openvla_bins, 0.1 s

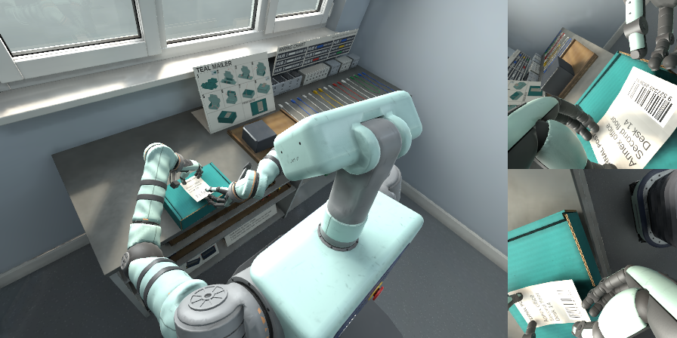R -150 84 842, -92 -18 34, 6 80 60, 17, tips 13 25 105, 18 54 105, 3 55 105. L -227 36 907, -18 60 78, -73 45 -52, 40, tips 12 -13 104, 18 -66 105, 3 -66 105. Base. Camera 1537, 14 -65 -75

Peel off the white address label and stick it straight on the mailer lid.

133 130 126 126 128 128 53 128 128 128 128 128 128 128 128 128 128 128 128 128 128 128 127 129 128 129 128 128 128 128 128 128 128 128 128
